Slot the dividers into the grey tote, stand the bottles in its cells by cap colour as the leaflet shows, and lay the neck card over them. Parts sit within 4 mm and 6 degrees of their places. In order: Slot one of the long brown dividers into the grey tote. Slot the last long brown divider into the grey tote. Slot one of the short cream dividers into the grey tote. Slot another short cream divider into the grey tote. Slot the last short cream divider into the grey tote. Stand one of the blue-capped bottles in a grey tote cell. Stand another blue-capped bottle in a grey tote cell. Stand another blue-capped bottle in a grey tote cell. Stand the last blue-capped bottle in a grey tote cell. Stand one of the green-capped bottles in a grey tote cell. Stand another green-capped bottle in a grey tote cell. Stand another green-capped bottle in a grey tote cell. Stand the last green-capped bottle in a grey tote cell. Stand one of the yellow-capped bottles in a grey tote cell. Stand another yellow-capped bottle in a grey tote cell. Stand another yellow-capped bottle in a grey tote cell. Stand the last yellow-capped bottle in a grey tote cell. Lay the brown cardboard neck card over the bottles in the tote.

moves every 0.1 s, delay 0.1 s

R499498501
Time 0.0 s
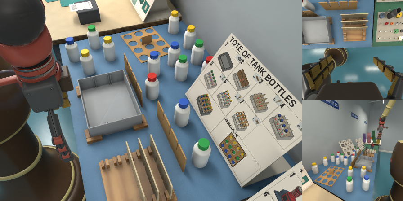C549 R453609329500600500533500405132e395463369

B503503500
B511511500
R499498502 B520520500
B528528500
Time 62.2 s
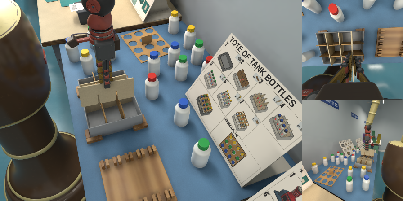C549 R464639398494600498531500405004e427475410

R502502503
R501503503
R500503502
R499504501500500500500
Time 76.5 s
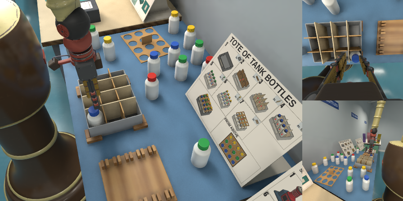C549 R456648392502600501531500405046e425480403

R528496545
R528497545501500500503
R527499545
R527500545501500500503
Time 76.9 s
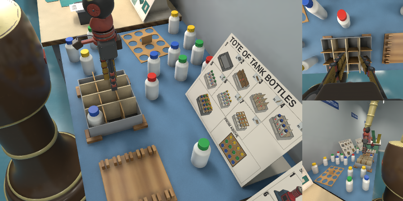C549 R470646412500600500531500405050e432481419

R528500546
R528500546
R528501545
R529500545
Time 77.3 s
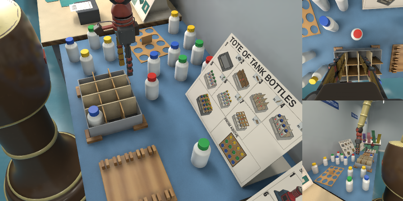C549 R483647431500600500531500405053e437484431

R528500545
R528500545500500499504
R527500543
R524500539501499500500
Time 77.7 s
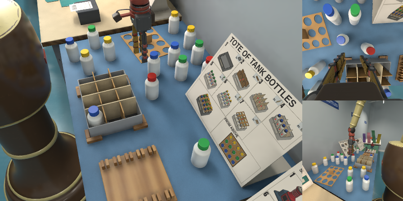C549 R495648450500600499531499405053e442490442

R518499529
R512499519501500500504
R506499509
R502499503501500499497
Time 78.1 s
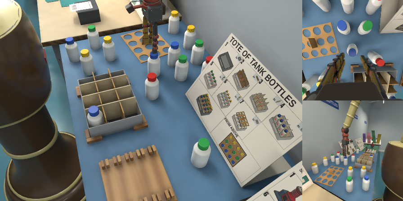C549 R503648462499600499531500405057e444493447

R499499499
hold
hold
R499499499500500500507
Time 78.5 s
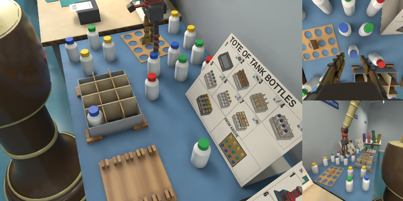C549 R503648462500600500531500405057e444493447

R499499500500500500514
hold
R499498499
R499498499500500500494
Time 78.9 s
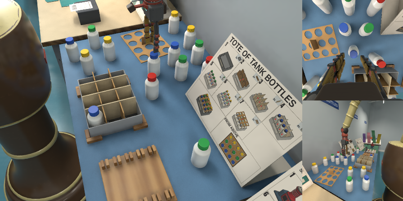C549 R503648462500600500531500405064e444493447

hold
hold
hold
hold
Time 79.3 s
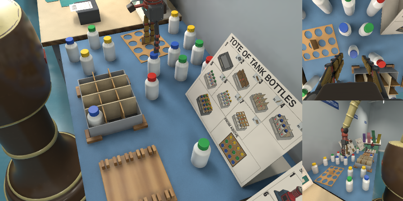C549 R503648462500600500531500405064e444493447

hold
R500505498
R501511497
R501516496
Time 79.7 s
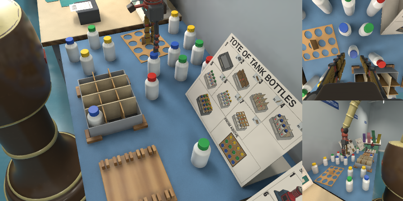C549 R503650462500600500531500405054e446495447

R501515497500500499471
R499514498
R499511499
R500506500
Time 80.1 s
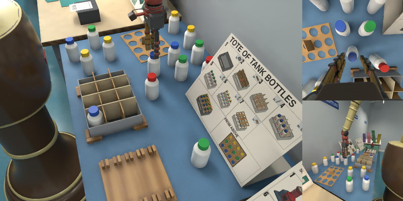C549 R504657461500600500531500405054e448500448

hold
hold
R499498499
hold
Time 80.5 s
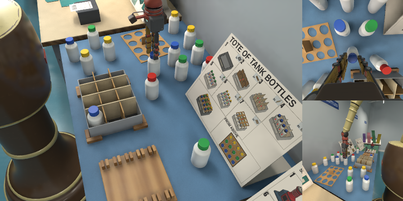C549 R504658461500600500531500405032e449500448

hold
hold
R499498499500500500492
hold
R500498499
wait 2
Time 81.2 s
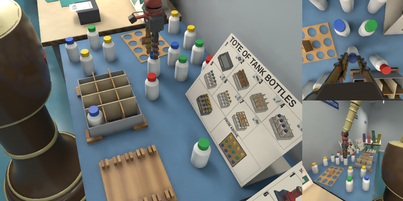C549 R504658461500600500531500405032e449500448

R499498499
hold
hold
Re508503501
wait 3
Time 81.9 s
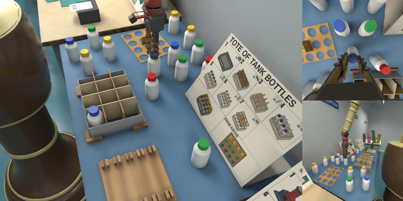C549 R504658461500600500531500405032e449500448

R499487499
R498474498
R495461494
R488455488
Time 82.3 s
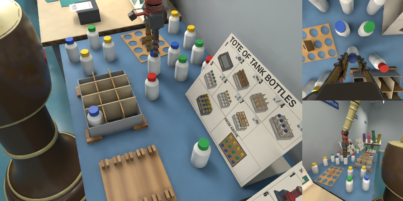C549 R504651460501600500531500405032e445493446

R481456479
R474463471
R468473465
R466479462
